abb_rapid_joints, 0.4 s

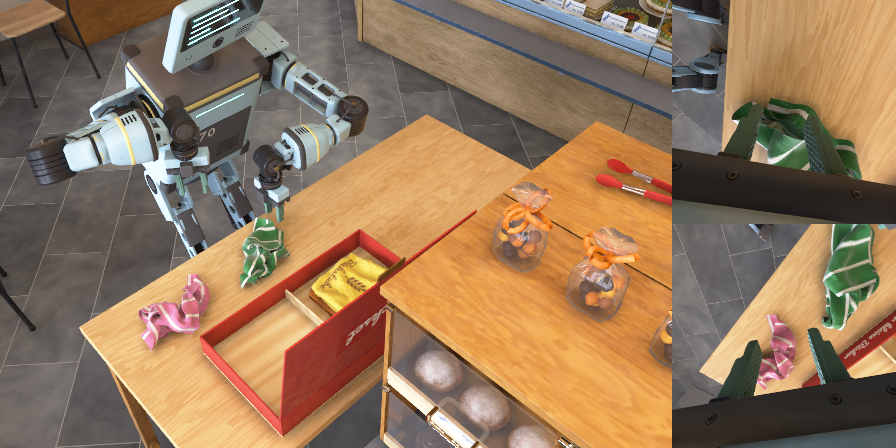R joints 150 56 -103 136 -64 89 -67, 323 -221 286, 0 0 -100, 59 81 0, 50. L joints 98 17 -93 116 74 -89 10, 349 12 61, 0 -1 -100, 100 1 0, 44. Torso joints 435. Base. Camera 1579 -834 1433, -54 48 -69, 68 73 -2
T_ROB_R: MoveAbsJ [149.7,56.5,-102.6,135.8,-63.6,89.0,-67.2], vmax, fine, tool0;
T_ROB_R: g_MoveTo 49.6;
T_ROB_L: MoveAbsJ [97.9,17.1,-93.2,115.6,73.5,-89.2,9.5], vmax, fine, tool0;
T_ROB_L: g_MoveTo 44.3;
Set_torso [434.8];
Set_base [0.0,0.0,0.0];

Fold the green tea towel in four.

T_ROB_R: MoveAbsJ [149.9,58.2,-101.5,135.9,-62.7,90.6,-81.7], vmax, fine, tool0;
T_ROB_L: MoveAbsJ [95.9,16.6,-95.6,113.8,70.4,-87.0,8.5], vmax, fine, tool0;
Set_base [0.1,0.0,0.0];
